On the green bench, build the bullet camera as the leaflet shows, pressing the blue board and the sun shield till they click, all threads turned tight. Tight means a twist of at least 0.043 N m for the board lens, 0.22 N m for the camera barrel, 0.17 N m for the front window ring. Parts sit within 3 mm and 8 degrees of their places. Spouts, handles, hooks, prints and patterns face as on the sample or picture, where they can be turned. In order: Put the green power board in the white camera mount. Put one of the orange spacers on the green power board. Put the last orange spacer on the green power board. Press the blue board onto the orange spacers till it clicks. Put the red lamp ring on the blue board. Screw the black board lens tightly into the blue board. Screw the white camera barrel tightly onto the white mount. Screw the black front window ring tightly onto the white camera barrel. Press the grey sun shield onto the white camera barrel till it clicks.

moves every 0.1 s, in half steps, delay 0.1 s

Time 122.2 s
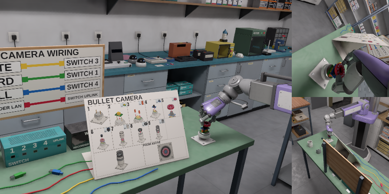C520 R580631524480594527420500440015t517523604i517574605m507533577r491530571l483531563e621579508

hold
hold
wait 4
R501504498
R501508498
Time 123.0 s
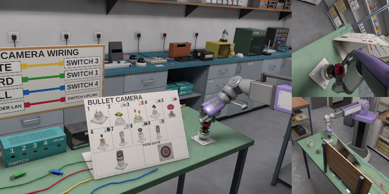C520 R580631524480594527420500440015t517523604i517574605m507533577r491530571l483531563e621580508

R501510498
R500508500
hold
hold
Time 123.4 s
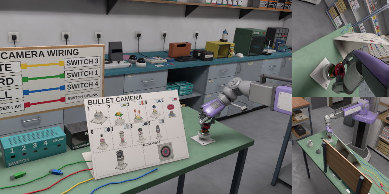C520 R580633524480594527420500440015t517523604i517574605m507533577r491530571l483531563e621581508

hold
Rt500501500i500499500l500500501
Rt501500500i500499500r500501500l499500500
Rt500499500i500501500r501500500l501500500
Rr500499500l501500500
Ri500501500r500499500
Rt500498501i500502500
Rt499496502i499504500
hold
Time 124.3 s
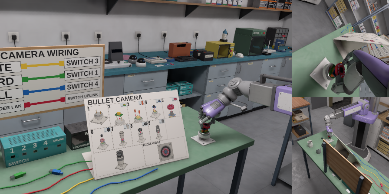C520 R580633524480594527420500440018t517521605i517576605m507533577r492529571l482531563e621581508

Ri500501500m500501505r500501503l500501502
Rm500502507
Rm500502507r500501503l500500502
Rm500502504r499501504l500501506
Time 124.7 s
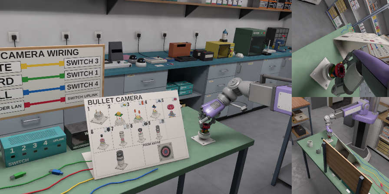C520 R580633524480594527420500440023t516518606i516578605m507534582r492530573l482531564e621581508

Rm500501502
Rm500501501
Rl500501502
R503496500m500500501
R503482500
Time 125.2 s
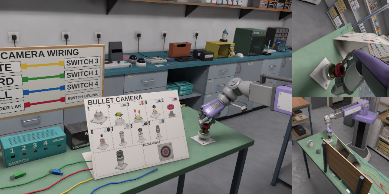C520 R580633524480594527420500440024t516518606i516578605m507536586r491531578l482532569e621581508

R501466498l500500501
R501458498
R500458500
R500472500
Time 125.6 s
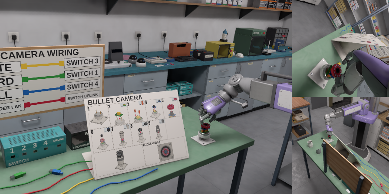C520 R580628524480594527420500440024t516518606i516578605m507536587r491531578l482532570e621577507

hold
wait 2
Rt500499501i500501502m500501501
Rt501495506i500507509m499506511
Rt502487512i502516514m498522527
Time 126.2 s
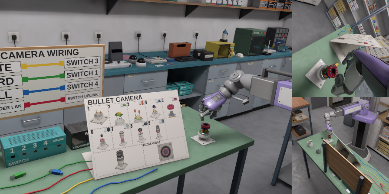C520 R580625524480594527420500440024t516518607i516579605m507536587r491531578l482532570e621574508

Rt500479513i504521511m499551533
Rt497479509i506516505m501559523
Rt500487503i506508500
Rt501493501m501522500
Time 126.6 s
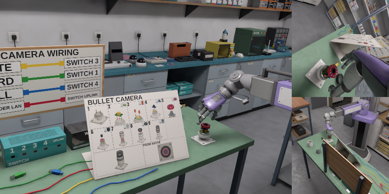C520 R580625524480594527420500440080t516497621i520601620m505583623r491531578l482532570e621574508

Rt500497500i501501500
Rt498498500i500501500
R502496507498500499500t498505500i500497501m500497500
R503492521496500499500t499509500i500494502m500493500
